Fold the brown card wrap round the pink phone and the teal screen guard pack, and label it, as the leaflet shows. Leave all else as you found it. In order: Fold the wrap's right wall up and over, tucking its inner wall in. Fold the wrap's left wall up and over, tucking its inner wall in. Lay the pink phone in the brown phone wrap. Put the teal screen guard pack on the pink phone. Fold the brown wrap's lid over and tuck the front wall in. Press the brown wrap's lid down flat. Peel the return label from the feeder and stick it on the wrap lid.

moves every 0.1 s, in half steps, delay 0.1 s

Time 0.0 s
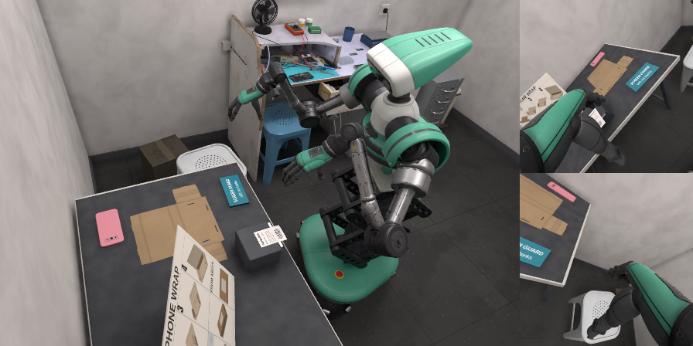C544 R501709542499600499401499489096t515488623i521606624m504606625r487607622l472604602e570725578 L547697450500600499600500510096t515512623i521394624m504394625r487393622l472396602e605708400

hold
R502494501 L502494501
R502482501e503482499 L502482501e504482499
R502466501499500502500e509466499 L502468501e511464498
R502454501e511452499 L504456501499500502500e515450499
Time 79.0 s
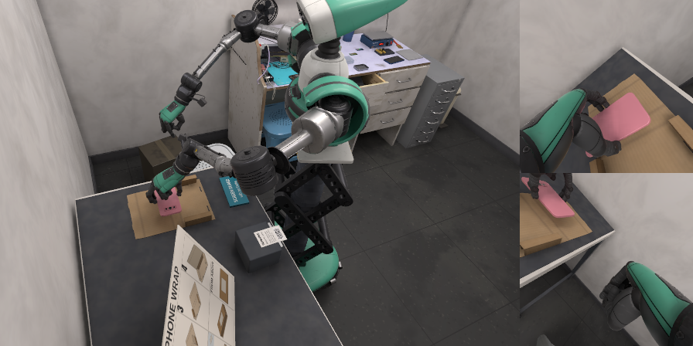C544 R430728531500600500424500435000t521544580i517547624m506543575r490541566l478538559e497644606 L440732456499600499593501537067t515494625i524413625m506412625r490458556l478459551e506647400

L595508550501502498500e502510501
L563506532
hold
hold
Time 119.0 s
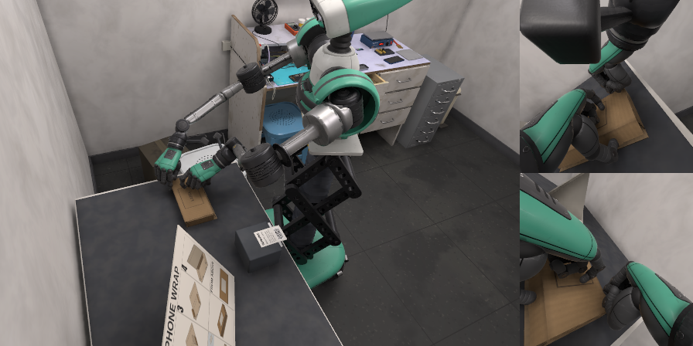C544 R435743474495595469470469410000t521544580i517553626m506543575r490541566l478538559e503676561 L453743476471595488583531546039t515491615i515417615m506457574r490460566l478461559e511663423

Lt499498500i500497502
hold
Ri502489496 L496504499500500500500t500498500
Ri502488496 L497502497499500504500t500497500
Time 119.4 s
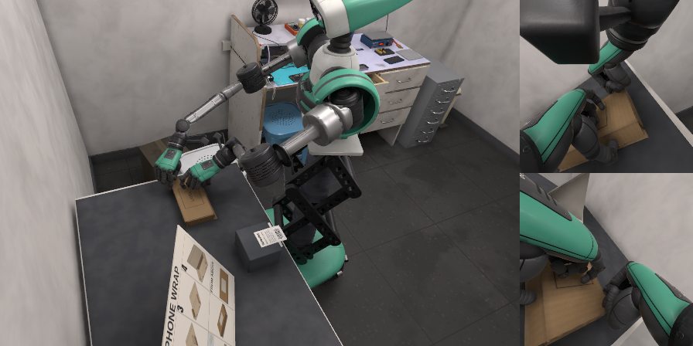C544 R435743475495595469470469410000t521544580i516552626m506543575r490541566l478538559e503676561 L453743476471595488583532546040t514492615i515416616m506457574r490460566l478461559e511663423

L497500497498500506500i500498501
L495498496e496496505
Ri502487495 L492498497i500501500
L492500497499500502500t500496500
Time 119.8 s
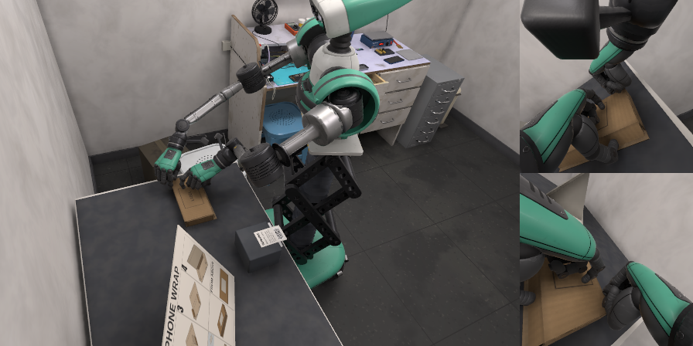C544 R435743475495595469470469410000t521544580i517548625m506543575r490541566l478538559e503675561 L453743476469594487583534545042t515492616i515414617m506457574r490460566l478461559e511662424

Ri502489496 L493500495
L493502495501500498500i500501499
hold
L493502495501498498500
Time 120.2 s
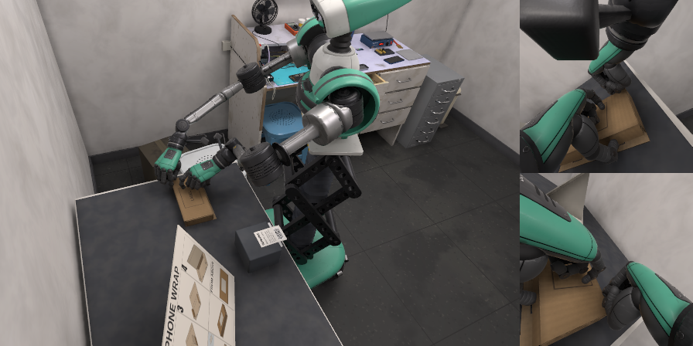C544 R435743475495595469470469410000t521544580i517547624m506543575r490541566l478538559e503675561 L453743476470595488583532545041t515492616i515415616m506457574r490460566l478461559e511662424

Lt501495499
Ri501491497 L493502495i500502501
L493502495499500502500
Li499502501
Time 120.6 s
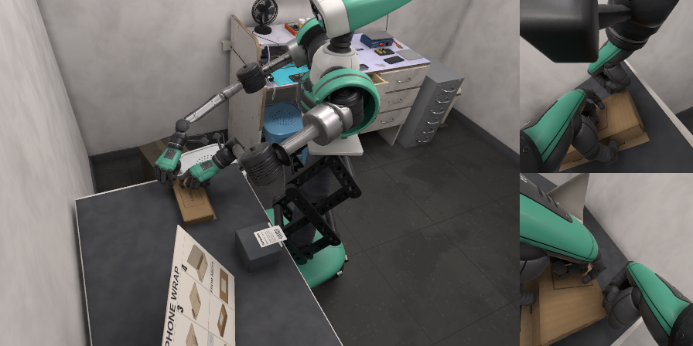C544 R435743475495595469470469410000t521544580i517547624m506543575r490541566l478538559e503675561 L453743476470595488583532545041t515492616i515415616m506457574r490460566l478461559e511662424

Lt501495498
L495502496t501494498
R501502498 L501502498499498502500i500502500
R497502497 L506502500498498506500i500503500
R491500495i502491496 L508498503497500509500
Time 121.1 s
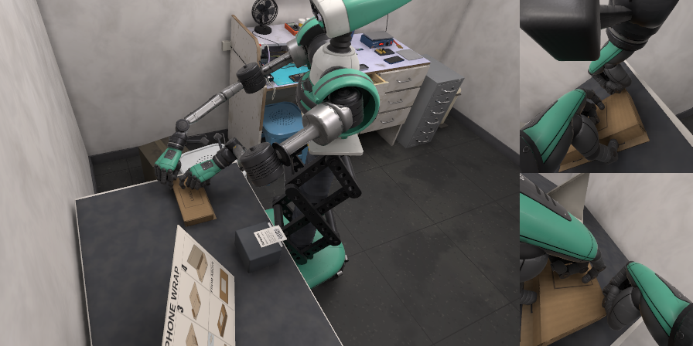C544 R435743474496595469470469410000t521544580i517546624m506543575r490541566l478538559e503675559 L453744476469594487583534545040t515490615i515414616m506457574r490460566l478461559e511663424

R491500497 L509494503494500511500
L511492504494500511500t500498499i500501500
Ri500498499 L511492506497500509500t500499500i500499500
L504496506498500506500t499503501
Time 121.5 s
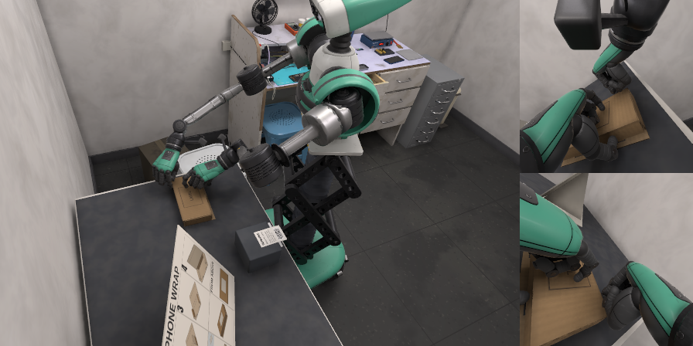C544 R434743474496595469470469410000t521544580i519539621m506543575r490541566l478538559e504675556 L455743477462591484580541544034t516486614i515417616m506457574r490460566l478461559e511665425

Ri499500500 L501498503t499504501
Ri499501501 Li500499500
Ri499502501
R497494501i499503502 L505496498501502498500
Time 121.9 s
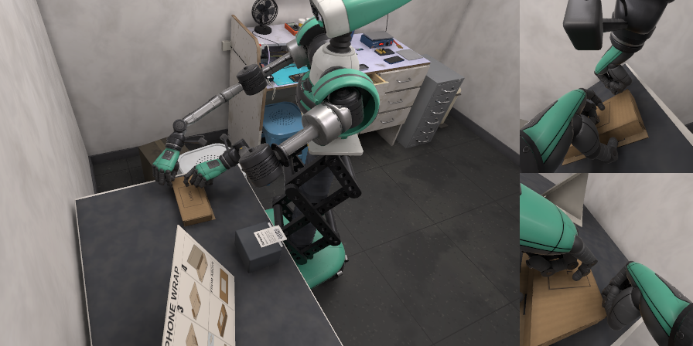C544 R434743474496595469470469410000t521544580i518541622m506543575r490541566l478538559e504674556 L456742477460590483579543544038t515490615i515416616m506457574r490460566l478461559e511665425

R492484506i499504502 L517488493503508491500
R487474514i499504502 L529482489506516483500e517466457
R483468526500502500500 L536482483505518479500e522456448
R484464535500506500500i500502501 L538486481504520476500
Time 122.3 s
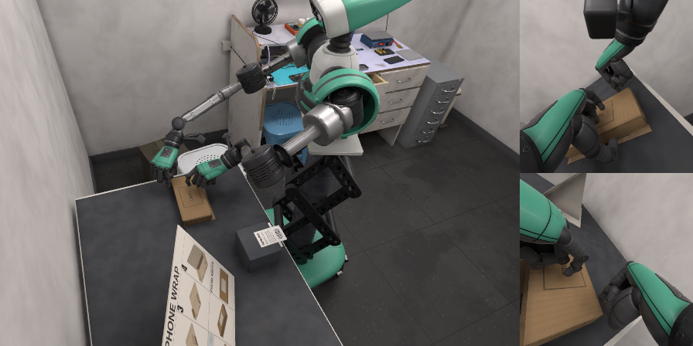C544 R432739476496595469470469410000t521544580i517547624m506543575r490541566l478538559e502673561 L460740475467594488586535538039t515490615i515416616m506457574r490460566l478461559e514659418

R486462542500506500500 L536492481505520474500
R486460546498506499500 L533500484503518478500
R486458548498506499500 L527508488503512486500
R488466540500506500500 L521514495
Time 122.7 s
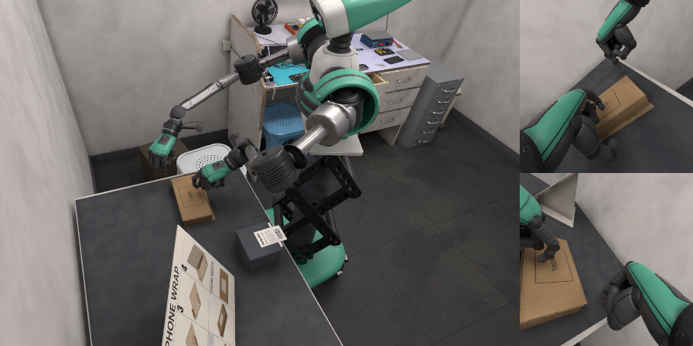C544 R428731485494595469466469411000t521544580i518548625m506543575r490541566l478538559e499670575 L468739472482598494594519527039t515490615i515416616m506457574r490460566l478461559e520654409

R495480521 L511512498
L504510499
L500510500
L500510500
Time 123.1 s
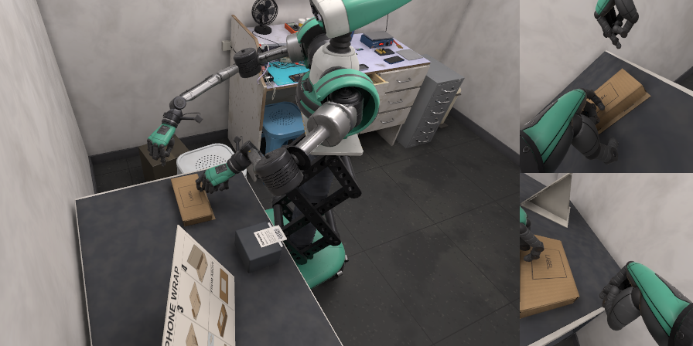C544 R427728489493595469464469412000t521544580i518548625m506543575r490541566l478538559e499669578 L470742471483598495595518526039t515490615i515416616m506457574r490460566l478461559e520655409

hold
hold
hold
Rt500500501i499502500 Li501500501
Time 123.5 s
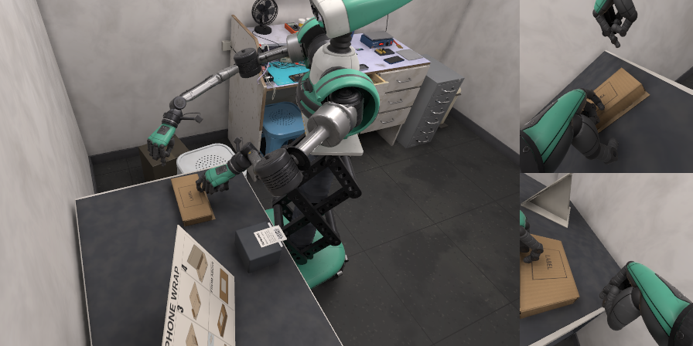C544 R427728489493595469464469412000t521544580i518548625m506543575r490541566l478538559e499669578 L470743471483598494595518526039t515490615i515416616m506457574r490460566l478461559e520655409

Rt500500513i499514504m499501508
Rt497486535i500531504m499508527
Rt495458542i504545502m499535546
Rt495447529i506542498m501557541l501501500
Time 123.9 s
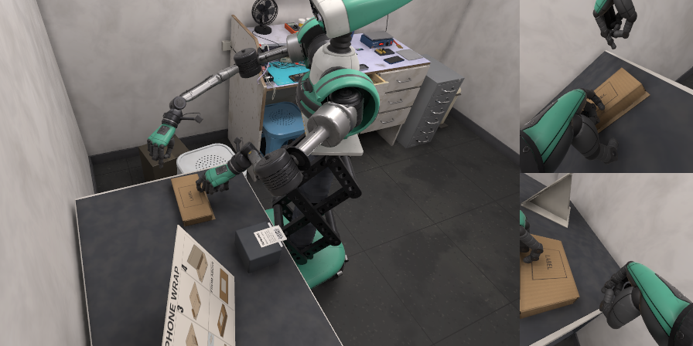C544 R427728489493595469464469412017t518532614i518577629m505551603r490541566l478538559e499669578 L470743471482598494595518526039t515490615i515416616m506457574r490460566l478461559e520655409

Rt497460511i504527496m501547524
Rt499479499i504513497m501529504
Rt500492498i502506498m500514499 Li500499501
hold
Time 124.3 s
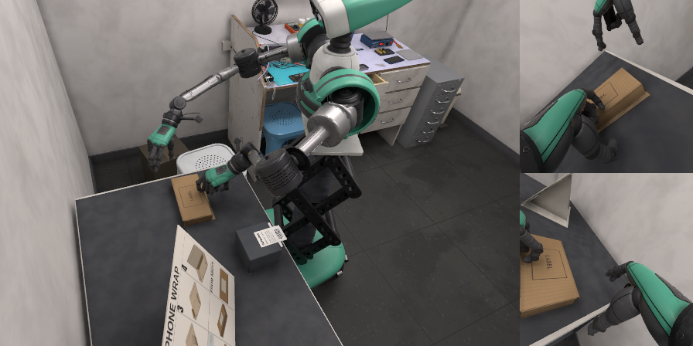C544 R427728489493595469464469412096t515490624i523603625m506602626r490541566l479539559e499669578 L470743471482598494595518526039t515490615i515416616m506457574r490460566l478461559e520655409

hold
Rm500501500
hold
hold
Li501499500
hold
hold
hold
hold
hold
Li500499501
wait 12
R501496511499506504500t500507501i500498500m500498500e498490525 L498498499
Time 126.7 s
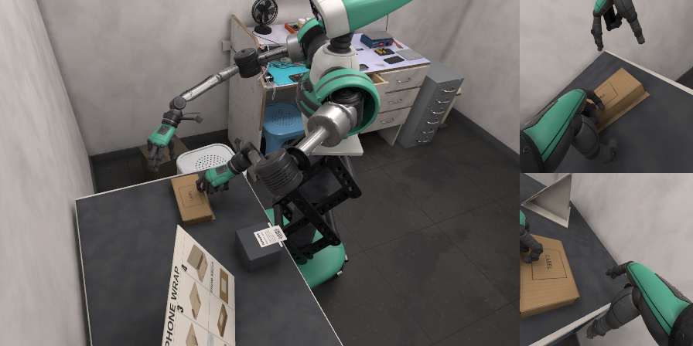C544 R427728489493595469464469412096t515488623i523604625m506606625r490541566l479539559e499669578 L470743471482598494595518526039t515490615i515416616m506457574r490460566l478461559e520655409

R504492518495512507500t500513501i500492500m500492500 L496494499
R507490523495514507500t499516501i500489500m500488500 L496492499
R511490523495514507500t499513500m500488500 L498488499i500501500
R509488522495514509500t500513500i501491499m500488500 L501488498
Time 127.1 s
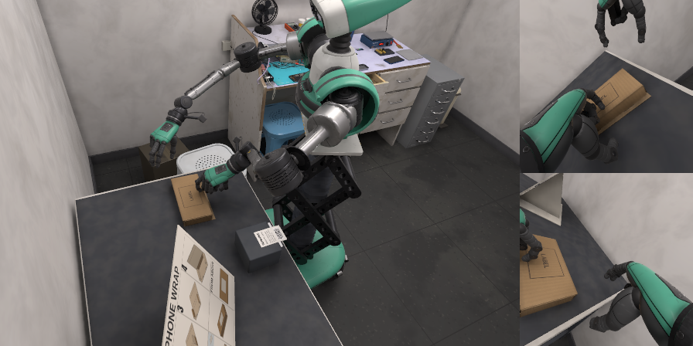C544 R428726494485594468457465417075t515504624i523592625m506595625r490541566l479539559e499666589 L470741471483598495595518526040t515490615i515415617m506457574r490460566l478461559e521654409

R510488520495514509500t500514500i501488500m500488500 L499488497e499488497
R520486503492510506500t500515500i500487500m500488500e483430518 L499490497
R519488507492510506500t500512500i500487500m500488500e473392493 L498490499
R510486531495518509500t500508500i500488500m500488500e474370476 L496484494499506502500i500500499
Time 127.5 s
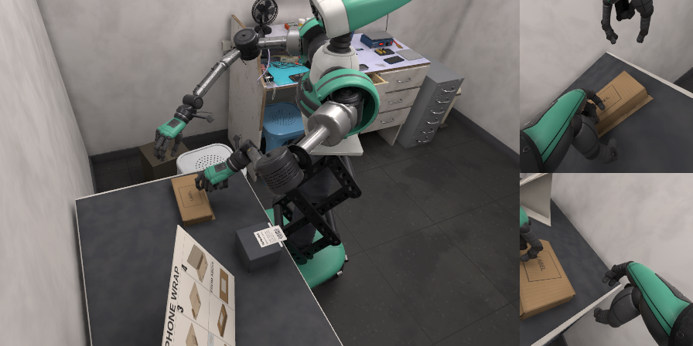C544 R432724496478591464452458423044t515520624i524578625m506580625r490541566l479539559e496651592 L469739471483598494595518526039t515490615i515416617m506457574r490460566l478461559e521652408

R506484555493530514500t500501500i500495500m500489500e489380482 L493472489500514506500
R514484562492536516500t500501500i500495500m500495500e500426500 L493466489501518511500
R521482560492538518500i500498500e508468526 L492462487502522513500e548488464
R528478571488546523500t501513497i499492499m500495498r500500498l500500499e516506556 L484446480502532518500e576484450
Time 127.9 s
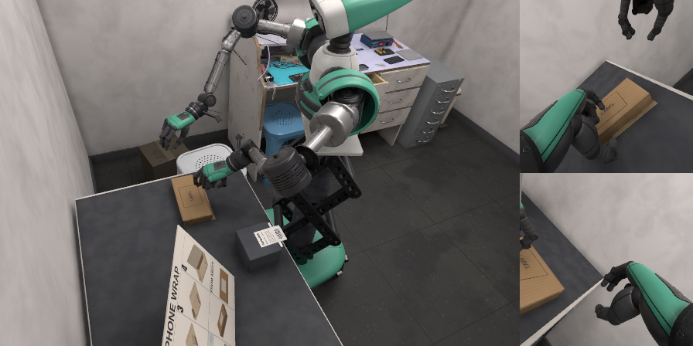C544 R434720508459585467440447440033t515523624i524570625m506571625r490541566l479539559e495633593 L467732468476597497596524514039t515490615i515416616m506457574r490460566l478461559e528649402

R534472584484554528500t500501500i500499500m500499500r500499500l501500500e527542581 L474430470502542524500
R540470588483560530500t501511498i499494499m500493499r500500499l500500499e534574584 L470422464501548528500
R538468587483562530500t500495501i500503500m500501501r500500501l500500501e540590573 L474426466502546526500
R535468588481562531500t500496501e544598556 L484452478501530515500
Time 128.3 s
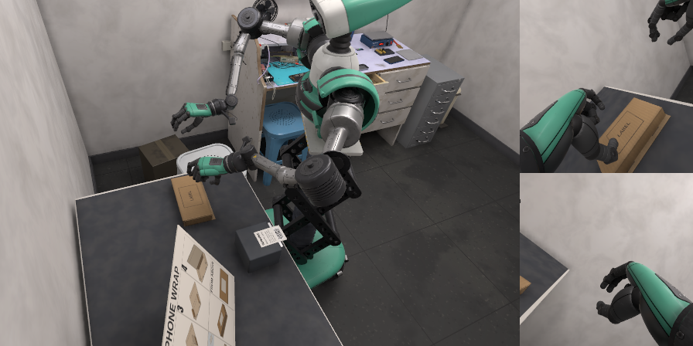C544 R440712527430569481435428475020t516531623i523566625m506566625r490540565l479539559e502646610 L461716462461592508590540483039t515490615i515416616m506457574r490460566l478461559e548644392

R533472583483558530500e544594538
R520484553489536519500e528560518 L498498499501502503500
R505496521e511524506
hold
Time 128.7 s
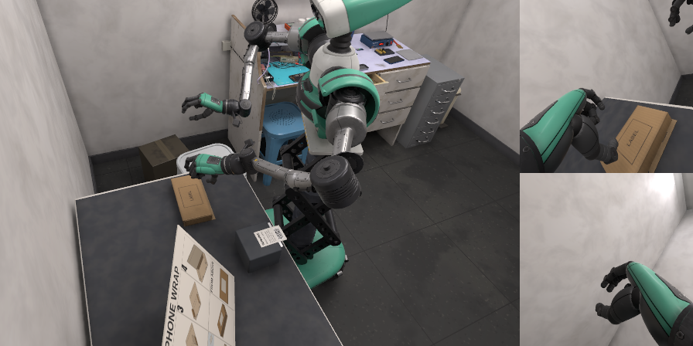C544 R444707539418558496442418498029t515525624i523570625m506569625r490540566l478539560e509658615 L461714461458590510588543478039t515490615i515416616m506457574r490460566l478461559e551644391

hold
hold
hold
R500498500 B499500500
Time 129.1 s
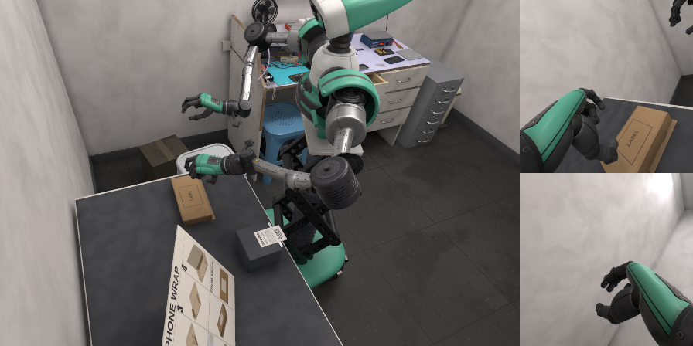C544 R444707539418558496443418498029t515525624i523570625m506569625r490540566l478539560e509658615 L461714461458590510588543479039t515490615i515416616m506457574r490460566l478461559e551644391

B497503502
B494507505
B490511507
B487515509
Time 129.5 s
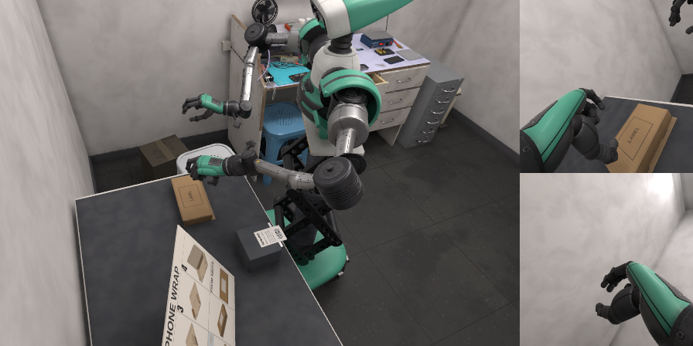C544 R446708535418558495442418498029t515525624i523570625m506569625r490540566l478539560e510658612 L463715457459590510588543480039t515490615i515416616m506457574r490460566l478461559e555644388

L503498497 B484519511
B482522513
R501500498500502500500 B479525516
B476527518
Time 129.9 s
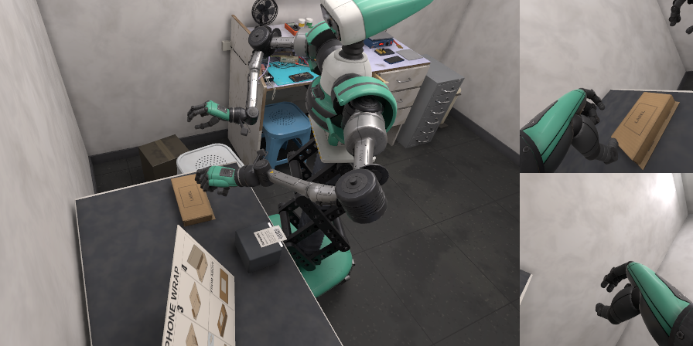C544 R454707521419558492443418496029t515525624i523570625m506569625r490540566l478539560e514658600 L474714444458590508589543483039t515490615i515416616m506457574r490460566l478461559e568644379

B473530519
B472533520
B470535522
B468536523
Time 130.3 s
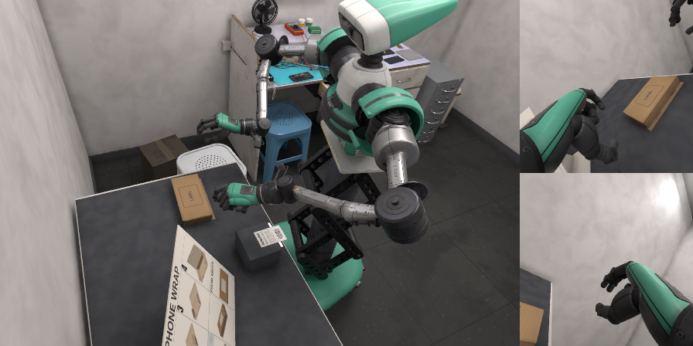C544 R467707500419558488443418492029t515525624i523570625m506569625r490540566l478539560e522658583 L492714424458590506590543489039t515490615i515416616m506457574r490460566l478461559e589644365

B467538524
B467539524
R502498501 B466539524
B465539525
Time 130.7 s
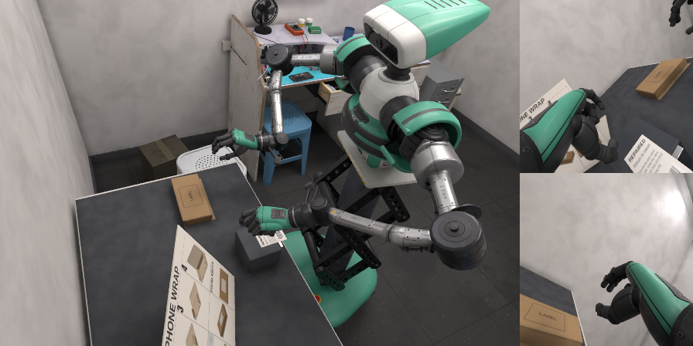C544 R483707477420558482444418488029t515525624i523570625m506569625r490540566l478539560e533658563 L514714403457590503590543495039t515490615i515416616m506457574r490460566l478461559e615644351

B465539525
B466539524
B467538524
B468537523
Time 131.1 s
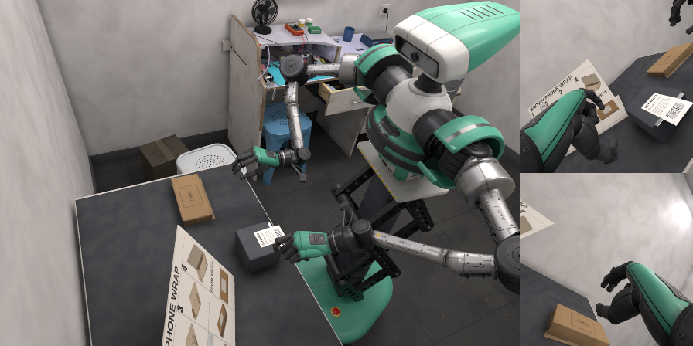C544 R502707454422557476445418484029t515525624i523570625m506569625r490540566l478539560e545658544 L538714382457590500590543502039t515490615i515416616m506457574r490460566l478461559e643644339

B470535522
B472533521
B473531519
B475528517
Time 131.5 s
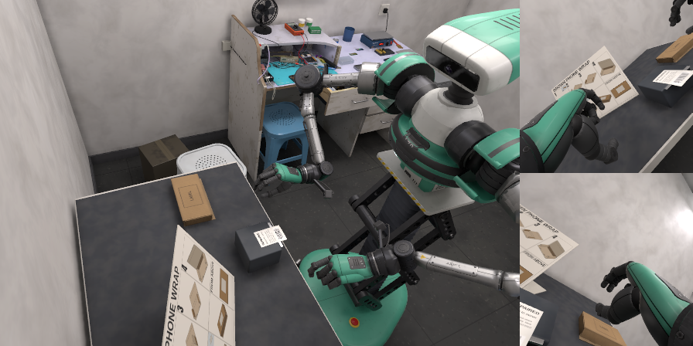C544 R519707436423558471446418481029t515525624i523570625m506569625r490540566l478539560e556658528 L559714366457590497590543508039t515490615i515416616m506457574r490460566l478461559e667644329

B478525516
B481522514
B484519512
B487515510
